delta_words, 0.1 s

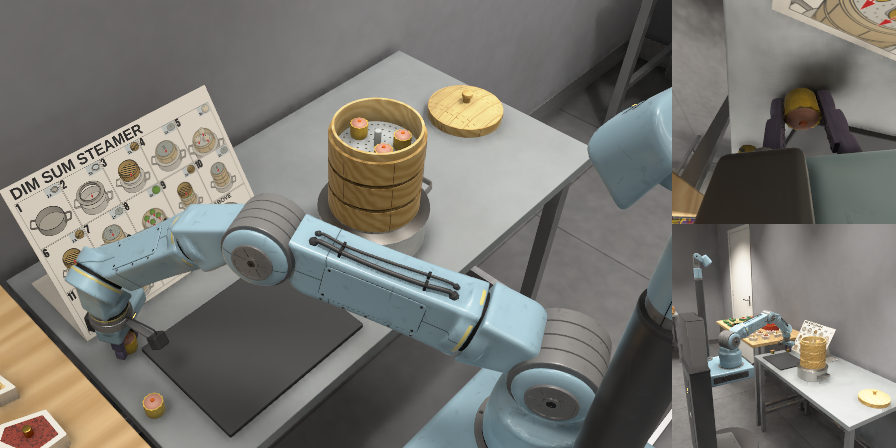R -362 1068 767, -1 100 0, 25 1 97, 33. Base. Camera 1085, 0 70 71, 100 -1 0

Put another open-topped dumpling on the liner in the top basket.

R right 0 tipright 1 close 4
